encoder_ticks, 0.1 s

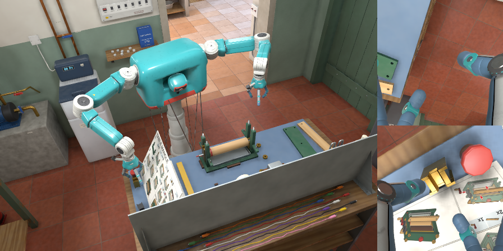R joints 69 81 -90 98 -86 64 114, 429 -443 115, -2 0 -100, -11 99 0, 46, tips 0 -29 123, 96 0 109, 0 30 123, -96 0 109. L joints 60 82 -50 115 -85 93 -77, 401 371 262, 1 0 -100, -55 -83 0, 52, tips 0 33 123, 92 0 112, 0 -33 123, -95 0 110. Torso joints 566. Base. Camera 1441 -542 1292, -68 30 -67, 47 88 -8
2835,2964,1023,3162,1065,2775,3346,46,0,-29,123,96,0,109,0,30,123,-96,0,109,2731,2985,1474,3352,1086,3107,1169,52,0,33,123,92,0,112,0,-33,123,-95,0,110,566,0,0,2048

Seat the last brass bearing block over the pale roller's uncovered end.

2828,2957,1021,3154,1062,2767,3356,47,0,-29,123,97,0,109,0,30,123,-97,0,109,2728,2987,1474,3353,1086,3105,1168,52,0,33,123,96,0,108,0,-33,123,-97,0,108,566,0,0,2048
